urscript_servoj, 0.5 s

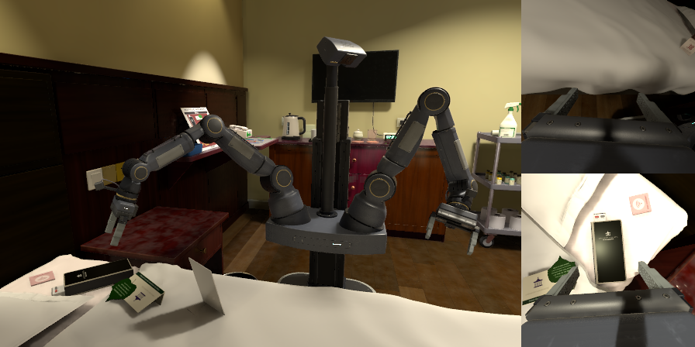R joints 44 36 8 65 -28 45 13, 520 -634 150, 31 -27 -91, -66 -75 0, 110. L joints 83 6 -1 132 58 58 45, 247 400 132, 72 -29 -63, -16 -95 26, 110. Torso joints 268. Base. Camera 1315 108 559, -94 -28 -21, -29 96 -1
servoj([0.7633, 0.6250, 0.1460, 1.1358, -0.4945, 0.7781, 0.2321]) # right
rq_move(0) # right
servoj([1.4403, 0.1057, -0.0243, 2.3037, 1.0134, 1.0147, 0.7861]) # left
rq_move(0) # left
set_torso([0.268])
set_base([0.000, 0.000, 0.0000])

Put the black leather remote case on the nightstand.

servoj([0.7756, 0.7918, 0.1282, 1.0199, -0.4971, 0.7173, 0.2163]) # right
set_base([0.000, 0.000, -0.0001])
